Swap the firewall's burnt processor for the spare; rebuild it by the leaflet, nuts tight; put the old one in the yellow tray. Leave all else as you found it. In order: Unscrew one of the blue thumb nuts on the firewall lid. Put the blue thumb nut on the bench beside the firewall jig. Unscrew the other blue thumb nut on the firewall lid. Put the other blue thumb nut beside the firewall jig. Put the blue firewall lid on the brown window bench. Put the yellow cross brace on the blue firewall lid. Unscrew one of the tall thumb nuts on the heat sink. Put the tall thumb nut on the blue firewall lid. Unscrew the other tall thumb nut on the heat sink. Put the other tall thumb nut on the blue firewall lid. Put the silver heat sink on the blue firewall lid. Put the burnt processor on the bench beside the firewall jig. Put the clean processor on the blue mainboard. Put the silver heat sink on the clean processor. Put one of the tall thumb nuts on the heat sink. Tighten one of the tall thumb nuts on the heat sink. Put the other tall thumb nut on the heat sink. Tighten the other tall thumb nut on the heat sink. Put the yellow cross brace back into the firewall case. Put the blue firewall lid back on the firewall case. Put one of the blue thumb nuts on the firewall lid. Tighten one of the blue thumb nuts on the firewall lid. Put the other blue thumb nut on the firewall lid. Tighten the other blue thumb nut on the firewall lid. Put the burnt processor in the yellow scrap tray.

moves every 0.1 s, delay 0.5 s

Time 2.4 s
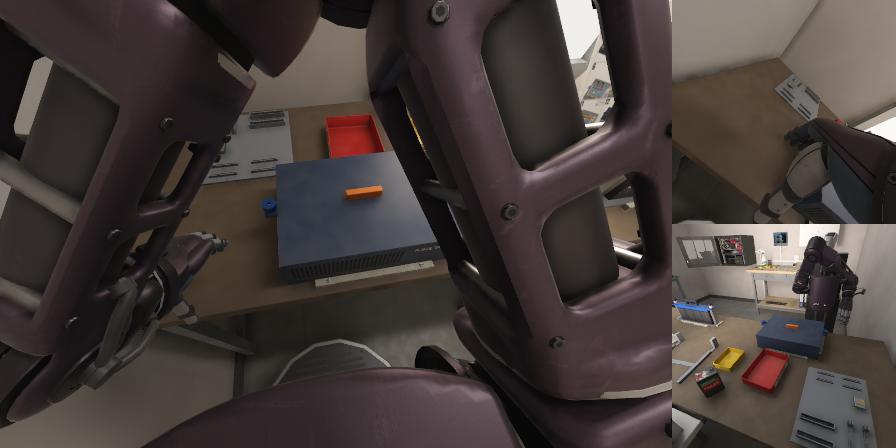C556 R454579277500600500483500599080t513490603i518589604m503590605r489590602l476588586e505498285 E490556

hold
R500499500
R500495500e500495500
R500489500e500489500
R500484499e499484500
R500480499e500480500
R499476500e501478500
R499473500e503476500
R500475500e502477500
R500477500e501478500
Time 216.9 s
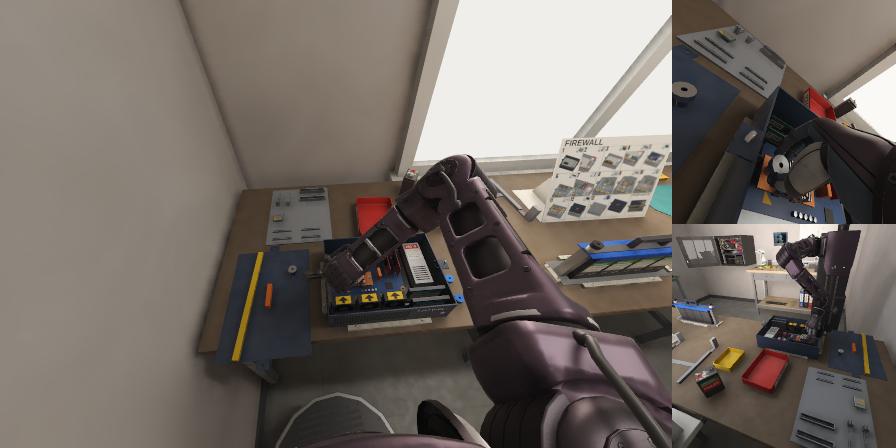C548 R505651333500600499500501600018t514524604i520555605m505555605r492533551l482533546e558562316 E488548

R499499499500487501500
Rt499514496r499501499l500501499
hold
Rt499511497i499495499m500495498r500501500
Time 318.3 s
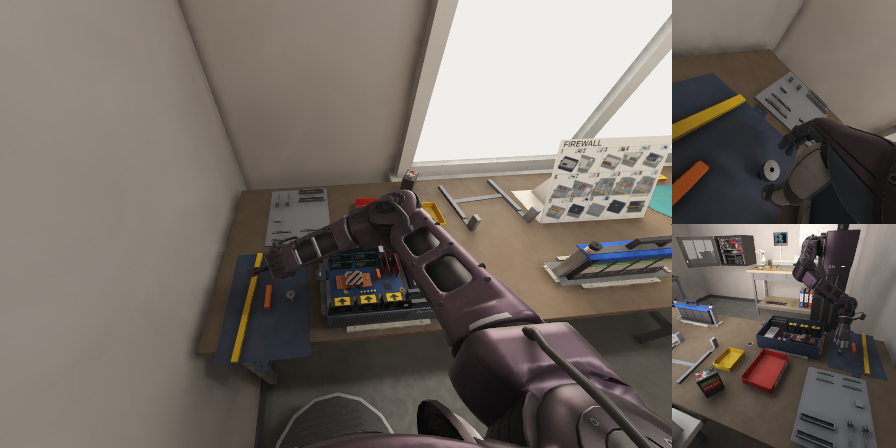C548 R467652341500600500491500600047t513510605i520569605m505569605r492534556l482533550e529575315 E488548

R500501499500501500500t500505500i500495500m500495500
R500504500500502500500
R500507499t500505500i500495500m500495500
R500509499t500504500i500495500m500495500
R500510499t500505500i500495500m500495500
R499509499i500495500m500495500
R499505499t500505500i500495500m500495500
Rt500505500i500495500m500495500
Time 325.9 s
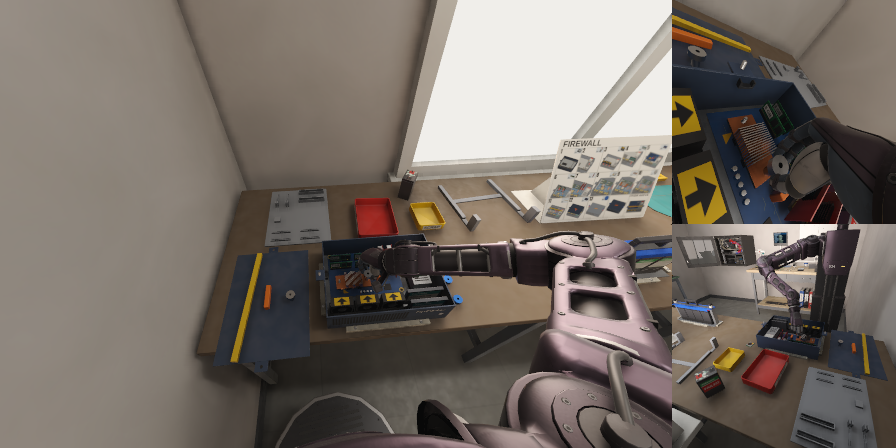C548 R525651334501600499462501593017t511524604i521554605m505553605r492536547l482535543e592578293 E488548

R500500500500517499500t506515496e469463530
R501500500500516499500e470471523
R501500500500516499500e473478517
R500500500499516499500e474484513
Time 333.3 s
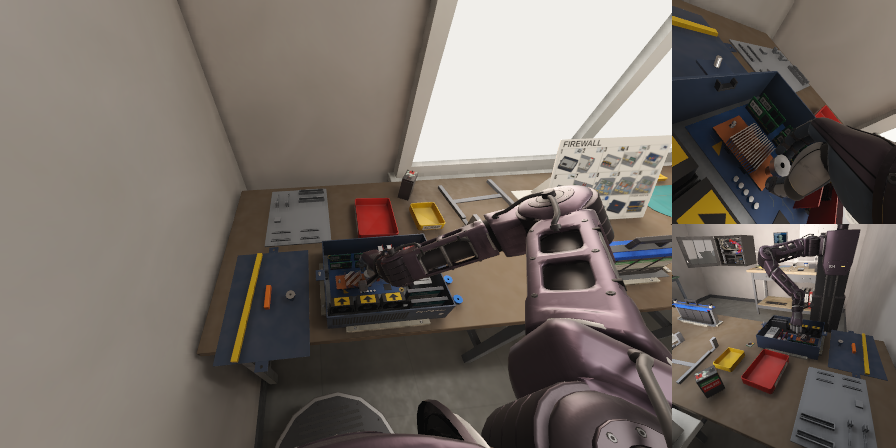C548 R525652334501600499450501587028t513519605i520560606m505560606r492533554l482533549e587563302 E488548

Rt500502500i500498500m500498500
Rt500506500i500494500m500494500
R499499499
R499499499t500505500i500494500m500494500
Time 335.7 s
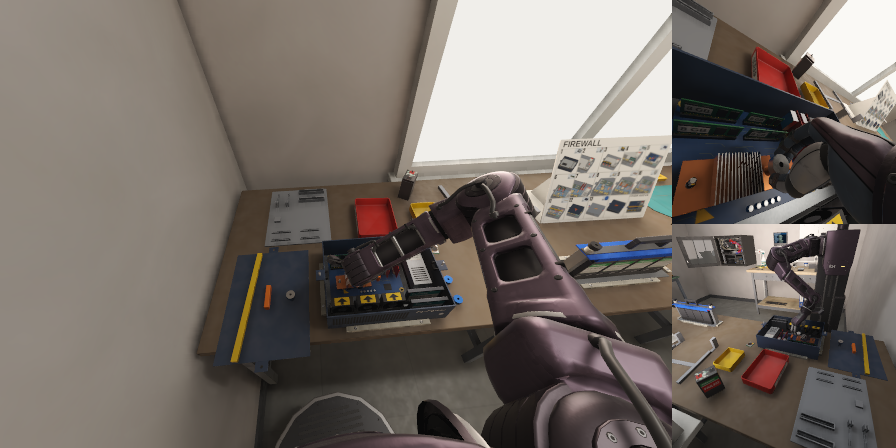C548 R525651334499600500570501571018t512524604i520554605m505554605r492534548l482534543e558562316 E488548

R500499500
hold
Rt503511497i499495498m500496499r500501500
Rt500503500i500499500m500499500r500501500
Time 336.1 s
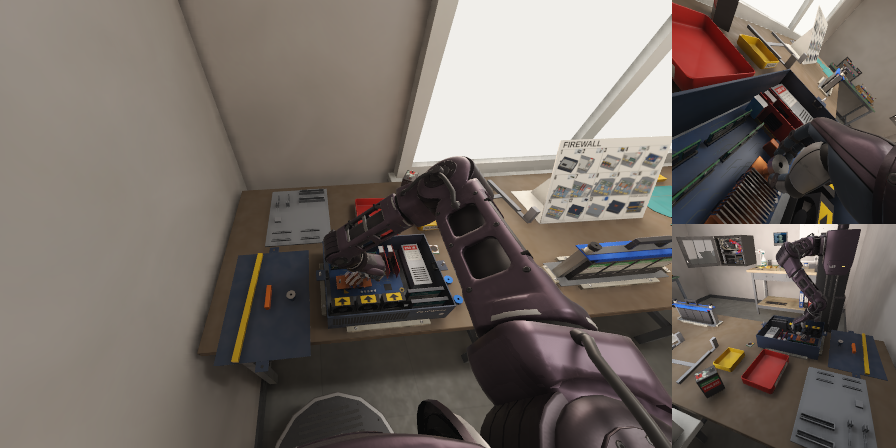C548 R525652334500600500599500515018t512524605i520554606m505554605r492535547l482535543e547561318 E488548

R500499500500493500500t500499500i500502500m500502500r500499500e497494501
R500499500500473500500t500497500i500504500m500504500r500499500e498487501
R500499500500454499500t500496500i500506500m500506500r500499501l500500501
R500500499500445500500t500497499i500504500r500499503l500500502e521493498
R499500498500444500500m501502500l500499502e544506493
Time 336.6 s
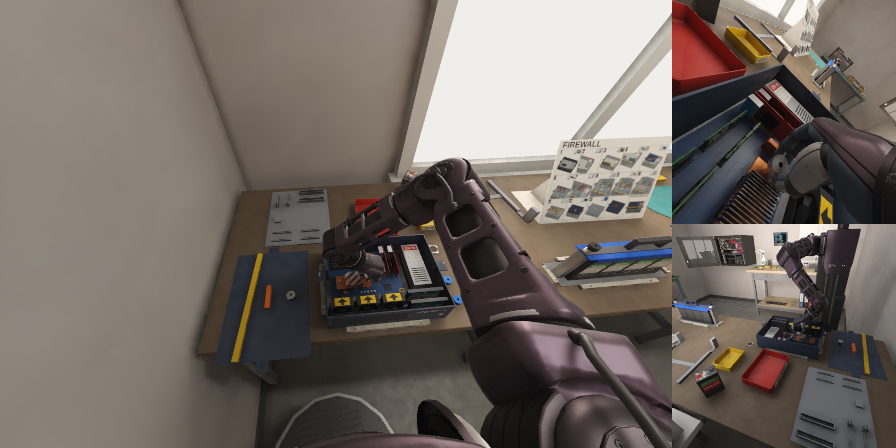C548 R525652334500600500599500513018t512523605i520555605m504554605r492536547l482535543e547561318 E488548

R499499498500445500500t501500500r500499505l500499505e557513487
R499499499500445501500i500499500e561514480
R499500499500444501500r499500503e563514473
R499499499501444501500r499500503l501499502e559514468
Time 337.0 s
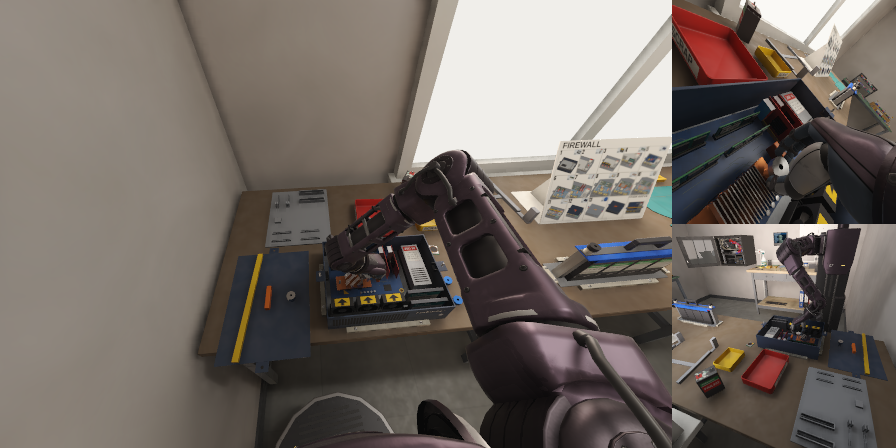C548 R526652335500600500583500555027t512519605i520560606m504559605r492535548l482534544e550557318 E488548

R500499500501444501500r500500502l501500501e549508469
R501500500500444500500l500500501e535503475
R500500500500444500500e520494486
R499499501500451501500
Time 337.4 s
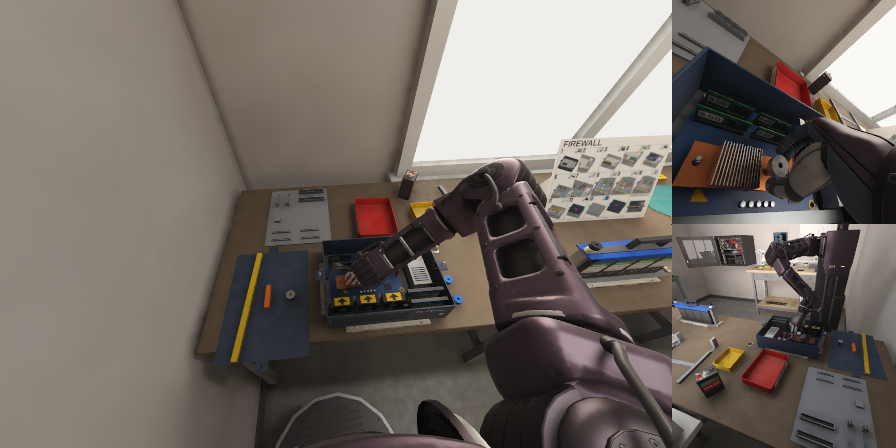C548 R525652334500600499517501598029t513518605i520560606m505560605r492533553l482533549e573562310 E488548

R499498502501472502500
hold
R500500500500499500500
R500499500500500500500
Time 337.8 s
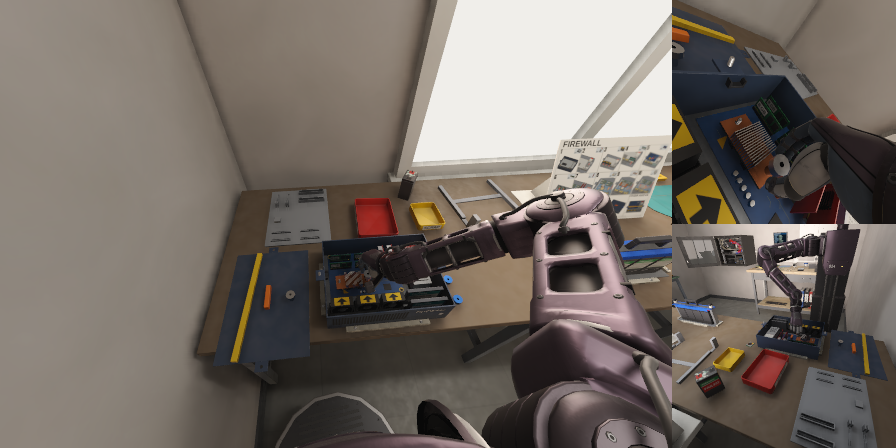C548 R525652334502600499440502580028t513519605i520559606m505560605r492533555l482533550e588563301 E488548

hold
Rt500506500i500494500m500495500
hold
Rt500506500i500493500m500495500
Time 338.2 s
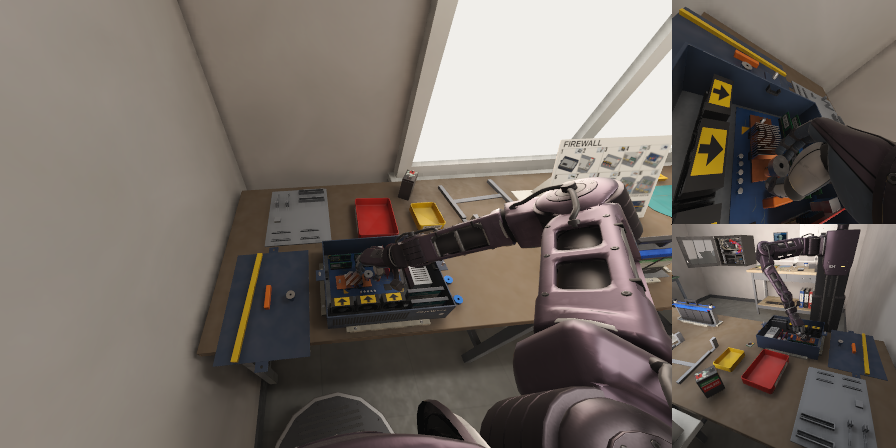C548 R525651334500600500416500554028t513519605i520559606m505560605r492533555l482533550e586559303 E488548

R499500499500501500500t500500499i500498500m500495500
Rt500503499i499497499m500499499
R500500499t501509497i499494498m500497498r500501499l501500499
R500500499500507500500t501516496i499492497m500495497r500500498l501500498
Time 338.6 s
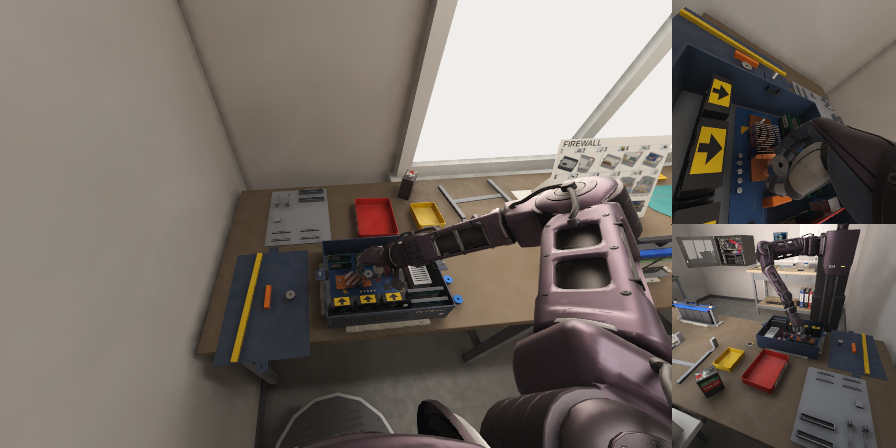C548 R525651334500600500416500554021t513522605i520556606m505556605r492533555l482533550e586559303 E488548

R499500498500527500500t502518495i499491497m499493497r500500497
R499500499500546500500m499494498l500500498e513532484
R500499499500554500500r500500498l500500498
R499499500500557500500i498491498r500500498l500500498
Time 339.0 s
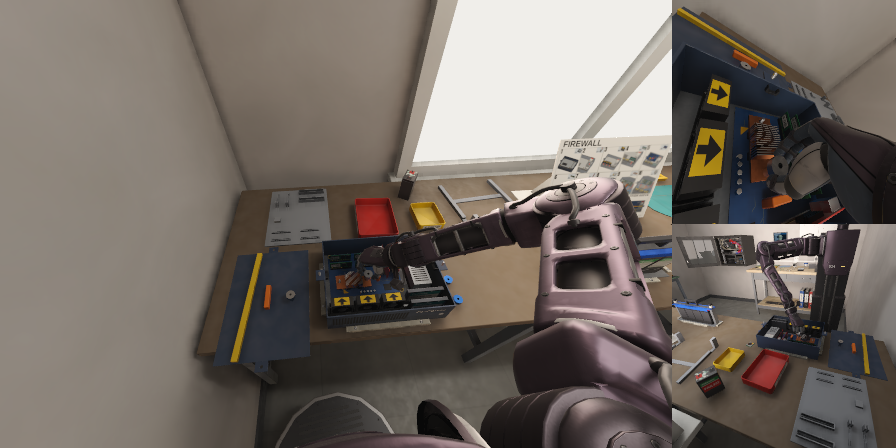C548 R525651334500600500416500555019t513522604i520554606m505554605r492534555l482533550e586559303 E488548

R499499500500557500500r500500498l500500498e477524511
R499499500501552499500
R497500499501540499500t504516496i498490497r500500498l500501498e467500522
R498500499500530500500e460474531
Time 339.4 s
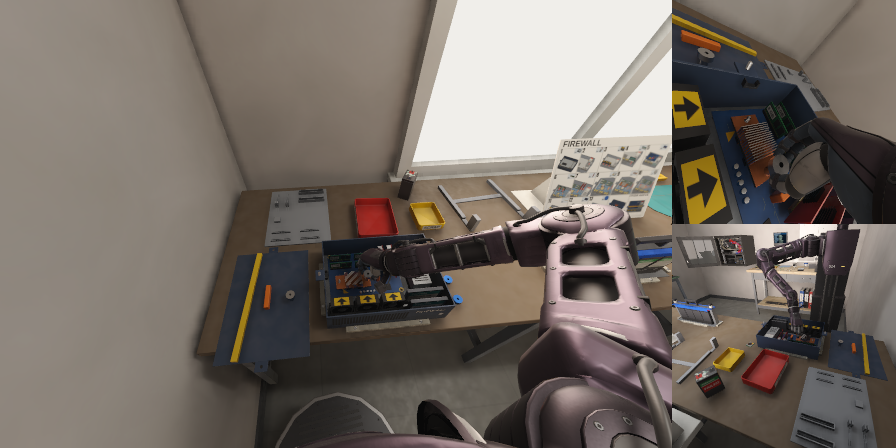C548 R525652334500600499457500590017t511524604i521554605m505554605r492533552l482533547e589570299 E488548

R499500500500526500500e457465531
R500499500500526499500r499501499l500501498e458468525
R500499500500534499500e453475520
R500500500499546499500e451480516
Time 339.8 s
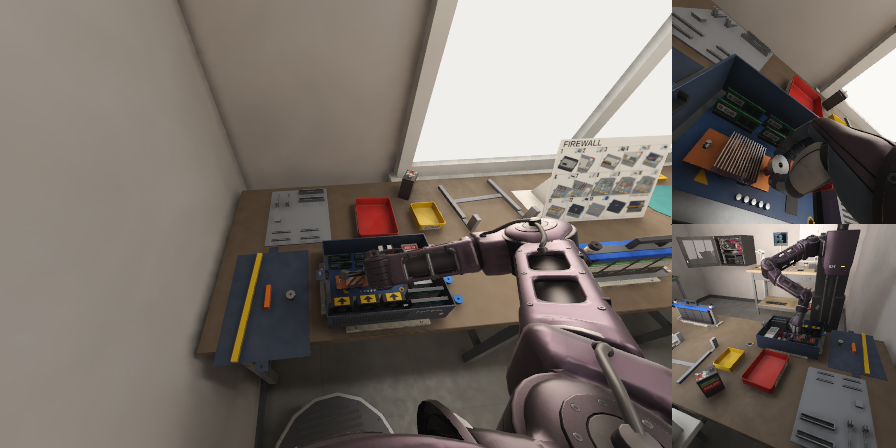C548 R525651334499600500528500596017t511524604i520554606m505554605r492533550l482533545e579576304 E488548

R500499501499553499500t504516495r500501499e454487511
R500499501500555499500e465494506
R499499500500540499500e478498503
R499499500500519500500
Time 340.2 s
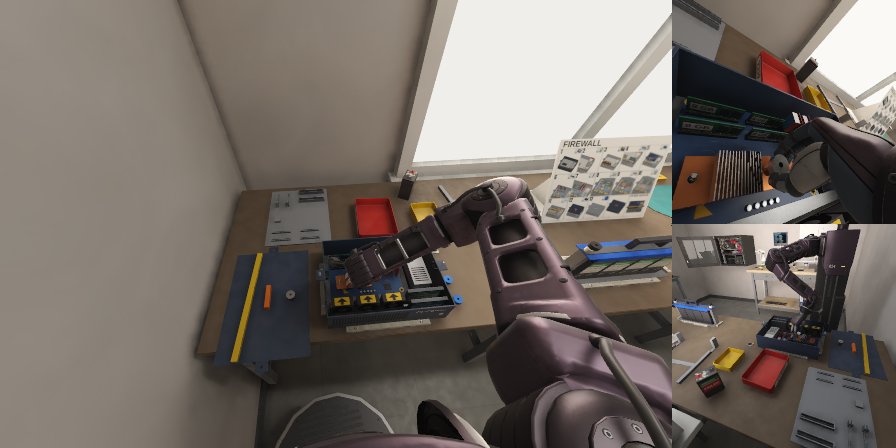C548 R525651334499600500565500576017t512524605i520554606m505554605r491534548l482535543e561564315 E488548

hold
hold
Rt504515495i499491497m500495498r500501500
R500499500500495500500t502507498i499496499m500498499
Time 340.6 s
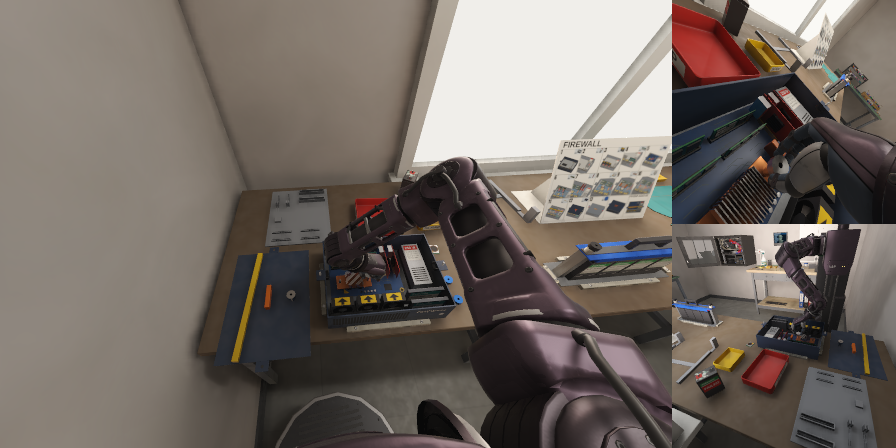C548 R526652334500600500599500516017t512524605i520554606m505553605r492535547l482535543e547561318 E488548

R500499500500477500500t500499500i500501500m500501500r500499500e497488501
R500499500501457500500t500498500i500503500m500503500r500499500
R499500499500446500500t500497500i500505500m500505500e518492498
R499500498499444500500t500497500i500506500m500506500r500500502l500499501e538505494
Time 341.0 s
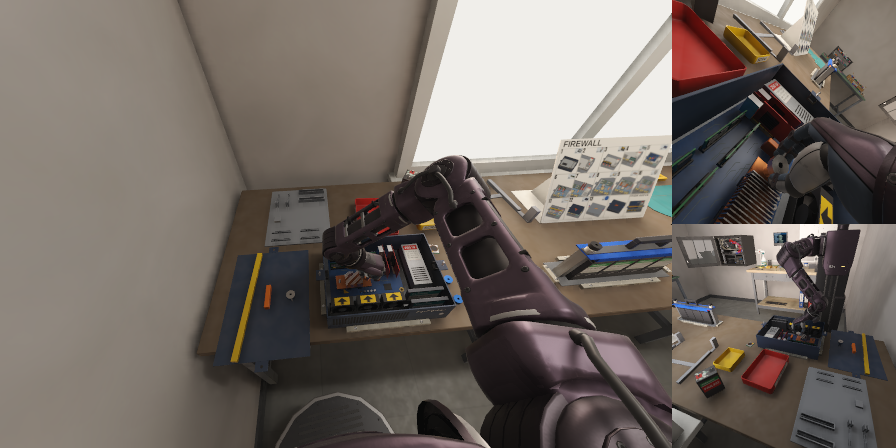C548 R525651334500600500599500512017t512523605i520554606m505553605r492535547l482535543e547560318 E488548

R500500498500444500500i500503500m500503501r500499505l500498504e554513488
R500500498500444501500t501499500l500499503e561517481
R499499499501444501500t501500500m501500500l501499503e563516474
R499500499501445501500r500500502l501500504e558513470
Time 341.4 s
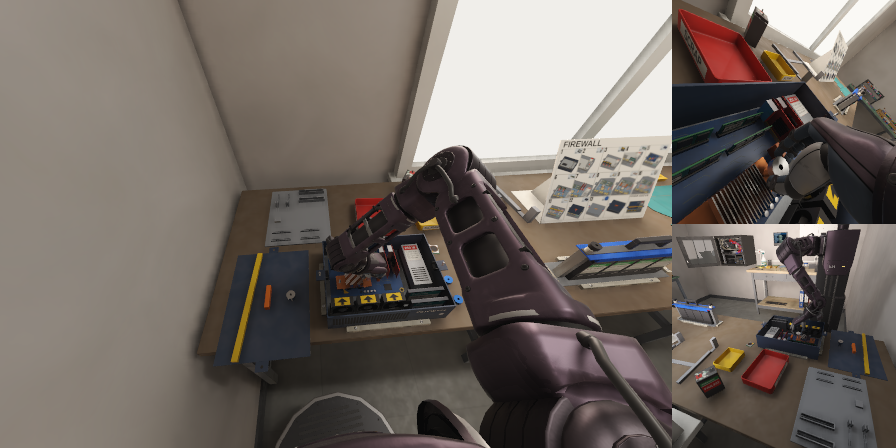C548 R526652334500600500580500560024t512520605i520557606m505556605r492535547l482535543e550557318 E488548

R500499499501445500500t500501500e552509468
R500499500500444500500r500500502l500500502e540505472
R501500500500444500500r500500502l500500501e524495483
R500500501500447501500
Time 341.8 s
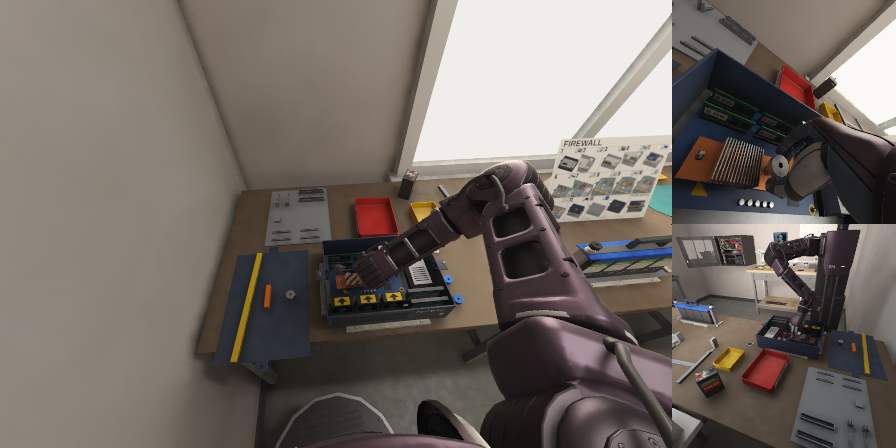C548 R525651334500600499511501599029t513518605i520560606m505560606r492534552l482533546e572561311 E488548

R499498502500467502500
R499498502500488501500
hold
hold
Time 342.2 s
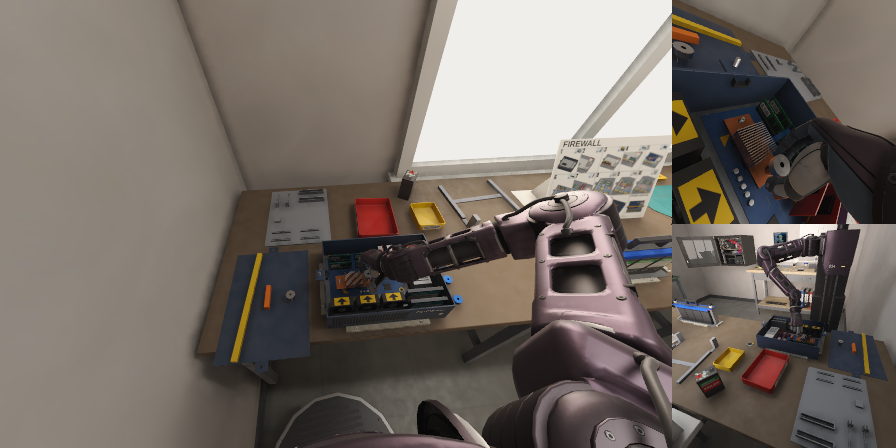C548 R525652334501600499435501576028t513519605i520560606m506560605r492534555l482533549e588563301 E488548

Rt500506500i500493500m500495500
hold
R499499499500501500500t500506500i500493500m500495500
Rt500500499i500498499m500495500
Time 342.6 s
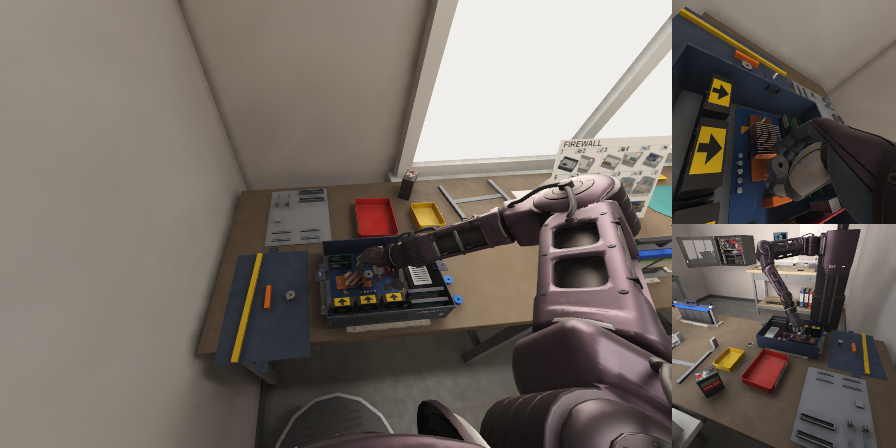C548 R525652334500600500416500554028t513519605i520560606m506560605r492534555l482533550e586558303 E488548

R499500499t500503499i499496499m500499500
R499500499500504500500t501509498i499493498m500497499r500500499
R498500498500523500500t501515496i498491497m499495497r500500498l500500498
R499500498500543500500t502518495i498490497m499494497r500500497
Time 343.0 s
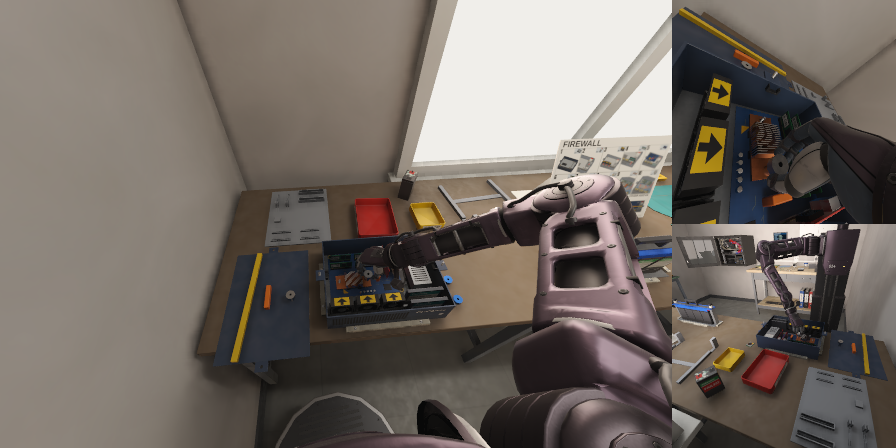C548 R525651334500600500416500555020t513523605i521555606m506555605r492534555l482533550e586558303 E488548

R500499499501554500500t504518495i499492498l501500498
R500499500501557500500t505517495r500500498l501500498e491529500
R499499500501557500500t505516495i499490497r500500498
R499499500501554500500m500494498r500500498l500500498e472521514
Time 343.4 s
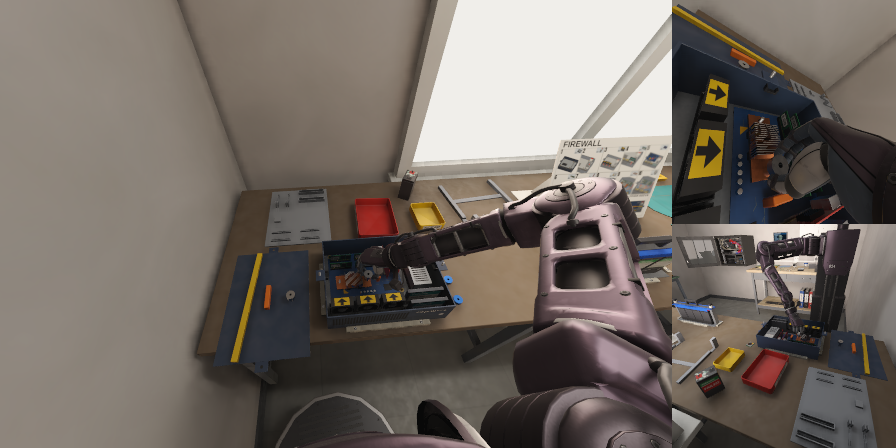C548 R525652334500600499424500565018t511523605i520553605m505554605r492534554l482533549e588562301 E488548

R498500499500544500500e468505520
R497500499500533499500r500500498l500500498e460478531
R498499500500528499500e455465533
R499499500500527499500e457469526
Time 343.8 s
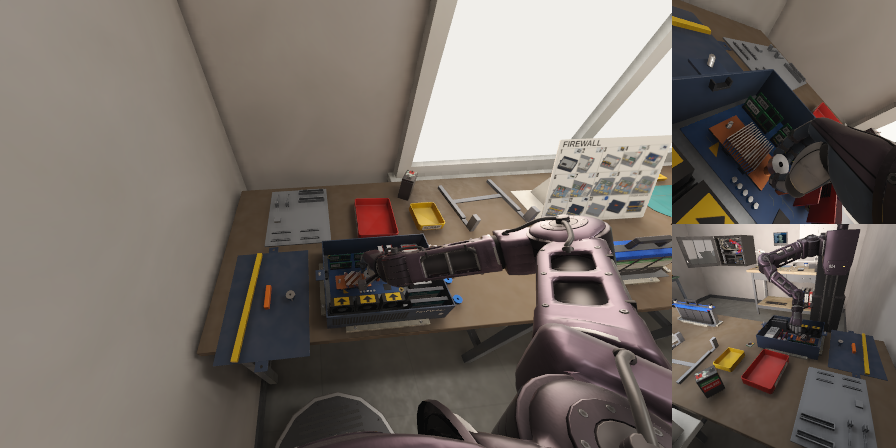C548 R525652334500600500492500600017t511524604i521554606m505554605r492534551l483533547e586575300 E488548

R500499500500533499500e454475520
R500499501500545499500t506515496i497489497r500501499l500501499e449478517
R500499501500554499500e453484512
R500499501500556499500e465493506
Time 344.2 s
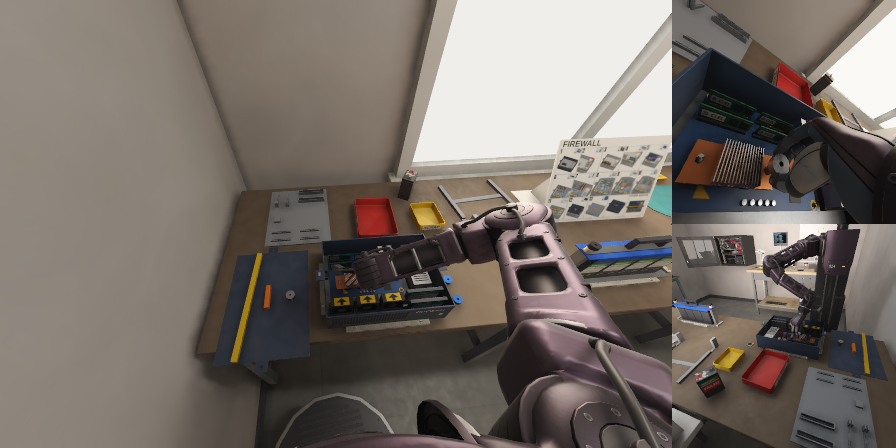C548 R525652334499600500544500590017t511525604i521554606m505554605r492533549l482533545e570569311 E488548

R499499501500543500500e477498503
R499499501500521500500t505517495i498491497r499501499l500501499
R499499500500506500500
hold
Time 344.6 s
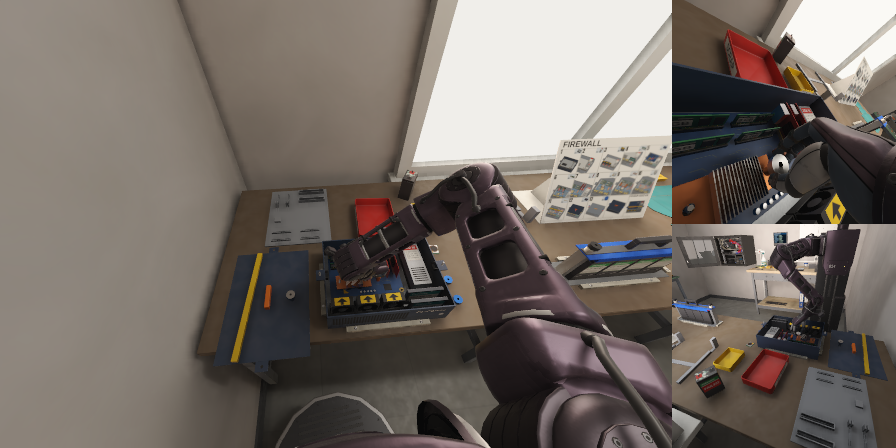C548 R526652334500600500587500549017t512524605i520554606m505553605r492534548l482534544e552561318 E488548

Rt504516495m500496498r500501500
Rt502508498i500495499m500498499
Rt500499500i501500500m500501500r500499500
R500499500501485500500t500497500i500502500m500502500r500499500e497492501
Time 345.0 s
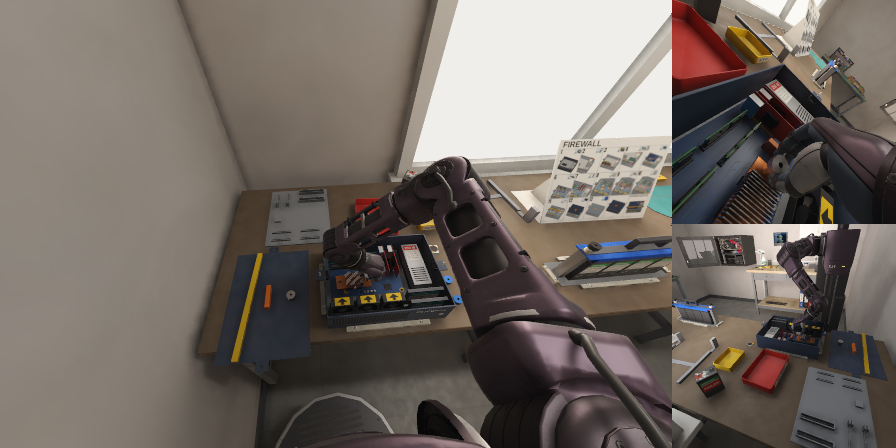C548 R525652334500600499599501513017t512523605i520554606m505553605r491535547l482535543e546561318 E488548

R500499500501464500500t500496500i499504500m500504500
R499499499500449500500t501496500i499506500m500506500r500500502l500499502
R499500498499445500500i500504499r500499505e531498496
R500500498500444500500t501499500m501502500l500498505e550512490
R500500499501445500500t500501500l500500503e559516484
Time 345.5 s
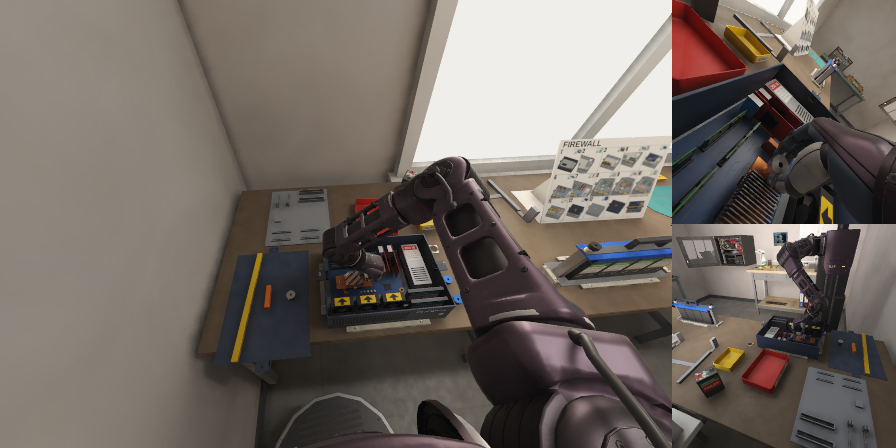C548 R525652334500600500599500514020t512522605i521555606m505554605r492535547l482535543e546559318 E488548

R499499499500444501500r500500502l500500502e562515477
R499499499500444501500r500500502l500500501e562513471
R500499499501444501500i500499500l500500501e555512468
R500500500501444500500r500500502l500500501e545507470
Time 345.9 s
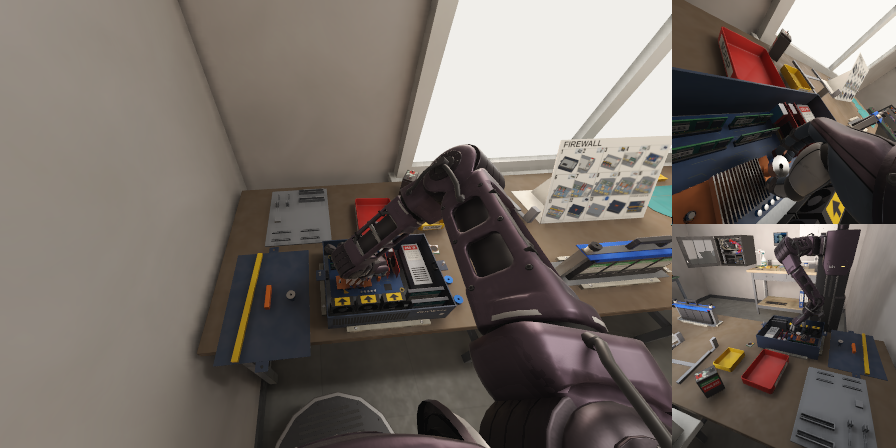C548 R526652334500600499565501576029t512518605i520560605m505560605r492534551l482534545e558558317 E488548

R501500500500444500500l501500501e530501478
R500500500500444501500
R499498502501459502500l501500501
R499497503501481501500
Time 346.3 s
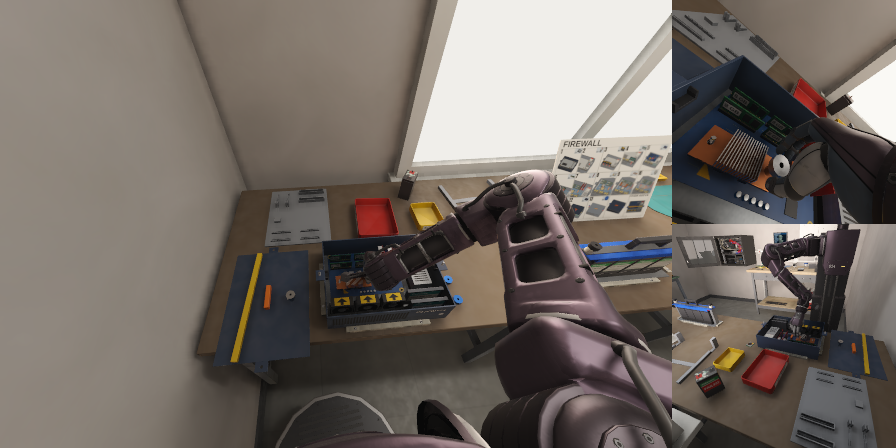C548 R525652334500600499489501599029t512519605i520560605m506560605r492534553l481533548e581563306 E488548

hold
R500499500500500500500l500499501
R500500499
Rt500502499
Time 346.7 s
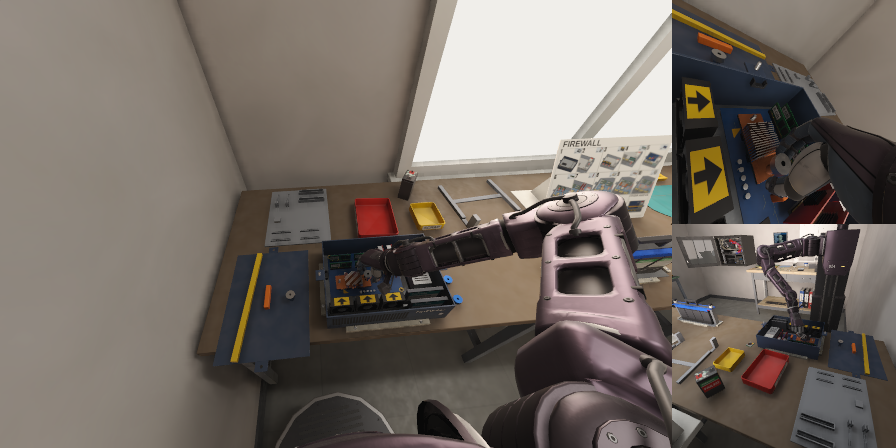C548 R525652334501600500421500562028t512519605i520559605m506560605r492534555l482533549e586559303 E488548

Rt500506499i500496500m500496500
Rt500505500
Ri500496500m500496500
Rt500498500m500496500
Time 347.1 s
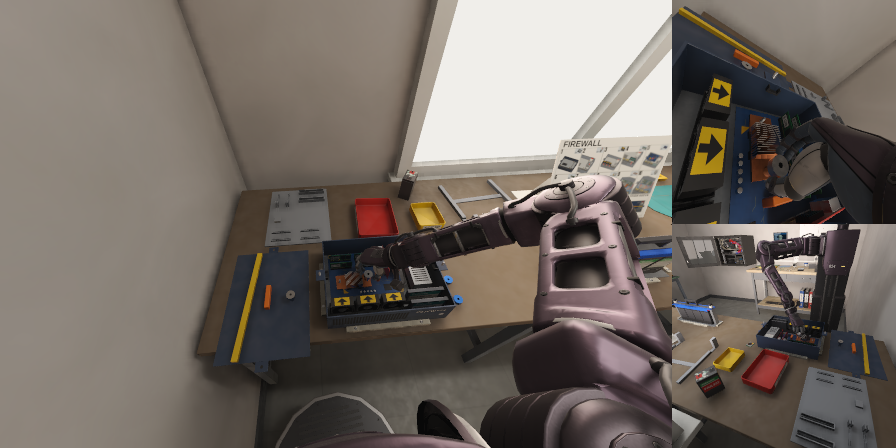C548 R525651334500600500416500554028t512519605i520559605m506560605r492534555l482533550e586558303 E488548

R499500499500501500500i500501500m500495500
Rt501505499i500498500m500499500
R499500499499514500500t501511498i499495499m500497498r500500498l500500498
R499500499499536500500t501509498i499496499l501500498
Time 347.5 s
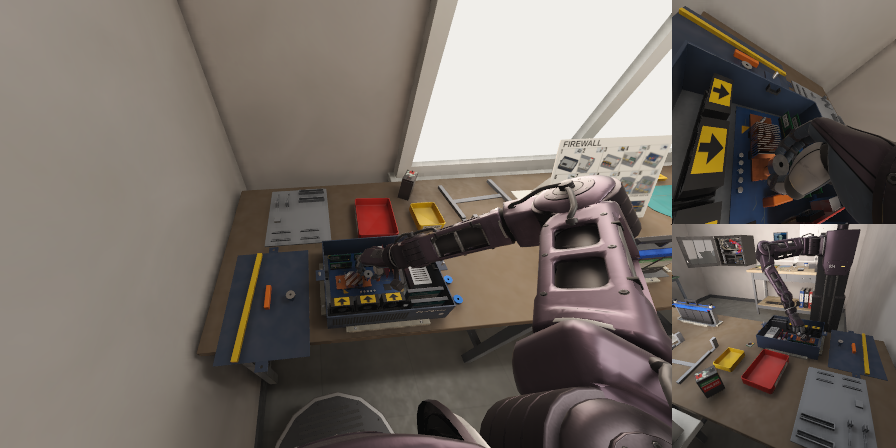C548 R525652334500600500416500554021t512523605i520556605m506556605r492534555l482533550e586558303 E488548

R500500499500551500500r500500497l501500498
R500499499501556500500t503509498l501500498
R499499500501556500500t503510498i500496499m499496499r500500498e484527505
R499500500501556500500t502511497i499494498m499495498r500500498l500500498
R498500499501548499500t502512497m499494498r500500498l500500498e471517515
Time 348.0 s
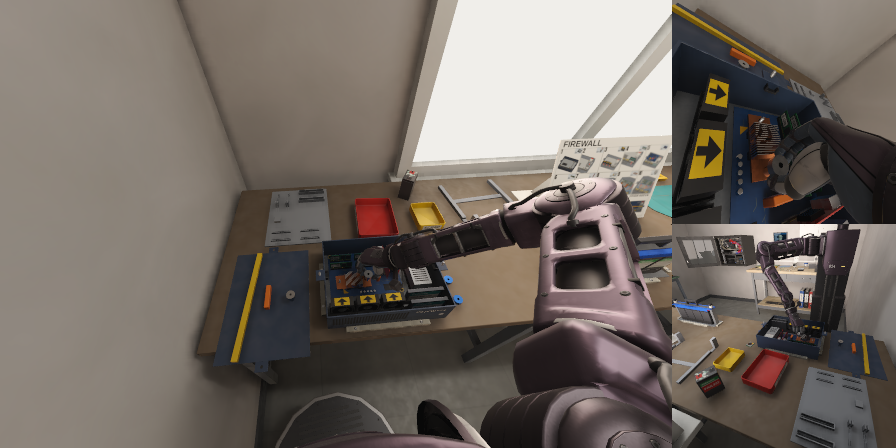C548 R525652334500600499425500566019t512523604i520555605m506554605r492533554l482533549e589564300 E488548

R497500499500535499500t502514496i499493498m500495498r500500498e464490526
R498500500500528500500r500500498l500501498e459467533
R499499500500526499500t503513496m500494498r500501498e456464530
R500499500500528499500e458472522
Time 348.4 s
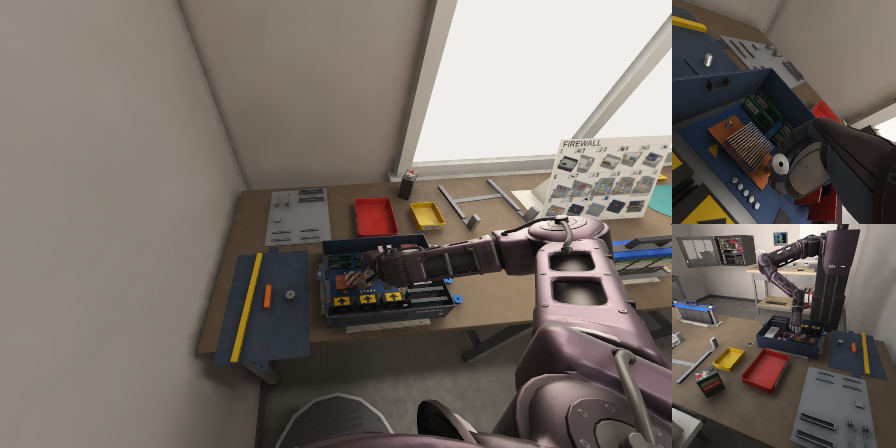C548 R525652334499600499495501600019t512524604i520555605m505554605r492533552l483533547e584576301 E488548

R500499501500538499500e453477518
R500499501500550499500e452482514
R500499501500555499500e459489509
R500499501500552500500t504514496m500495498r500501499l500501499e470494505
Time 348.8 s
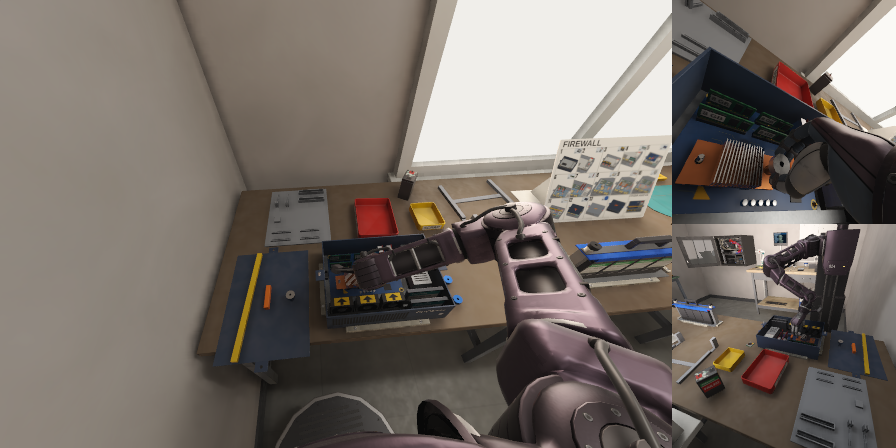C548 R525652334499600500545501589017t511524604i520555605m505554604r492533549l482533544e568568312 E488548

R500499501500532500500
hold
hold
Ri499494498m500496498r499501500
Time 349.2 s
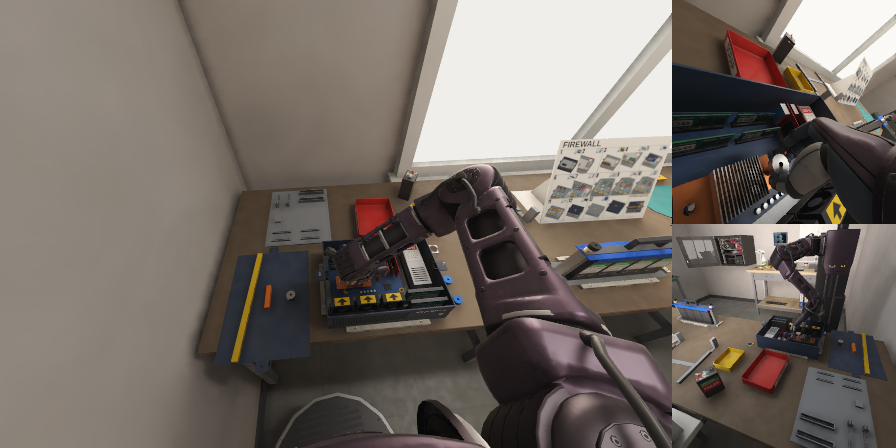C548 R525653334500600500587500549018t511524604i520555605m505554604r492534548l482534544e550562318 E488548

Rt502507498i499497499m500498499r500501500
R500499500500496500500t500499500i500501500m500501500r500499500e496495501
R500499500500477500500t500498500i500502500m500502500r500499500e498487501
R500499500500457500500t500497500i500503500m500503500
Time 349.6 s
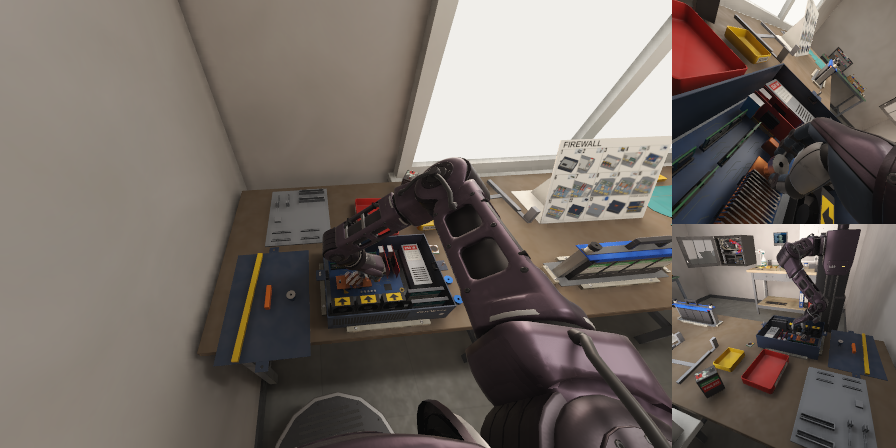C548 R525652334500600500599500512018t512524604i520555605m505554604r492535547l482535543e547561318 E488548

R500499499500446500500i500503500m500503500e519493498
R500500498500444500500e539504494
R499500498500444501500e553512488
R499500499500444501500r500500501l500500501e562515481
